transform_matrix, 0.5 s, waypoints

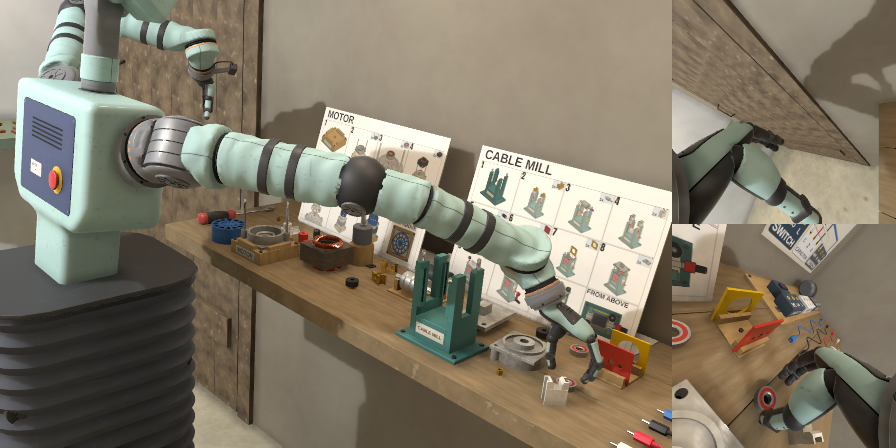R 474 -753 34, 0 0 -100, 21 -98 0, 43, tips 13 12 105, 18 67 105, 4 68 105. L 483 349 262, 0 0 -100, -56 -83 0, 81, tips 13 10 103, 18 -89 104, 3 -90 105. Base. Camera -538 -1286 612, 64 70 -32, 75 -66 6
right matrix: 0.978 0.210 -0.004 0.474 0.210 -0.978 -0.002 -0.753 -0.005 0.001 -1.000 0.034; gripper: 0.043; thumb: 0.013 0.012 0.105; index: 0.018 0.067 0.105; middle: 0.004 0.068 0.105
left matrix: 0.825 -0.564 -0.001 0.483 -0.564 -0.825 -0.001 0.349 0.000 0.002 -1.000 0.262; gripper: 0.081; thumb: 0.013 0.010 0.103; index: 0.018 -0.089 0.104; middle: 0.003 -0.090 0.105
base: 0.000 0.000 0.000

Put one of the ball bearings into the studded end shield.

right matrix: 0.978 0.210 -0.004 0.475 0.210 -0.978 -0.001 -0.753 -0.005 0.000 -1.000 0.014; gripper: 0.044; thumb: 0.013 0.011 0.105; index: 0.017 0.068 0.105
left matrix: 0.826 -0.564 -0.002 0.484 -0.564 -0.826 -0.003 0.349 0.000 0.004 -1.000 0.262
